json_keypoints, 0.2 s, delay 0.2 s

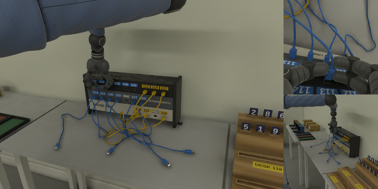R 810 -117 181, 12 15 -98, -15 98 13, 6, tips 0 -15 158, 15 13 159, -15 14 161. Base. Camera -197 -680 624, 87 29 -39, 30 -95 -4
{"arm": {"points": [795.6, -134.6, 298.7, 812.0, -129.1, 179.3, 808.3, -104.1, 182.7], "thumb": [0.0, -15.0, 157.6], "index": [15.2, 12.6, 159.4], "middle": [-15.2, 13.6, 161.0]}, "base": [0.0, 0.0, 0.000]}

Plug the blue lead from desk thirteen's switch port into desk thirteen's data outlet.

{"arm": {"points": [799.6, -132.2, 298.9, 816.1, -126.5, 179.7, 813.2, -106.8, 182.0], "thumb": [0.0, 5.1, 144.6], "index": [15.2, -3.4, 150.4], "middle": [-15.2, -6.9, 149.1]}}
